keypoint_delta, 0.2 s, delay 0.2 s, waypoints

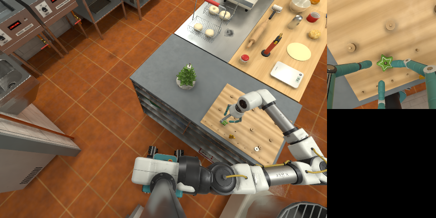R 412 950 296, 0 100 1, -2 1 -100, 48, tips 0 -30 200, 26 15 200, -26 15 200. Base. Camera 1025, -1 93 36, 100 1 0

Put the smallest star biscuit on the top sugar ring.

R508514489500500494500500502t500500500i500500500m500500500 B500500500
